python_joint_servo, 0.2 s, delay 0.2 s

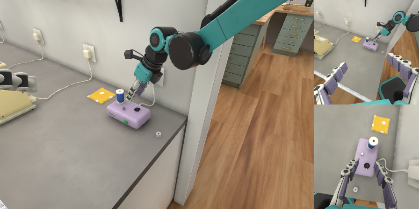R joints -29 54 134 8 64 161, 659 205 864, 32 32 -89, 71 -70 0, 48. L joints 67 8 135 55 92 105, 367 442 1084, 73 -35 -58, -26 -94 24, 116. Torso joints 166. Camera 75 251 1246, 79 -18 -59, -20 -98 3
right.servo_j([-0.502, 0.944, 2.336, 0.143, 1.121, 2.816])
right.gripper.move(0.048)
left.servo_j([1.174, 0.136, 2.349, 0.953, 1.611, 1.839])
left.gripper.move(0.116)
torso.move(0.166)

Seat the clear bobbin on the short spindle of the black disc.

right.servo_j([-0.478, 0.877, 2.639, 0.142, 1.147, 2.811])
right.gripper.move(0.045)
left.servo_j([1.173, 0.137, 2.349, 0.952, 1.609, 1.839])
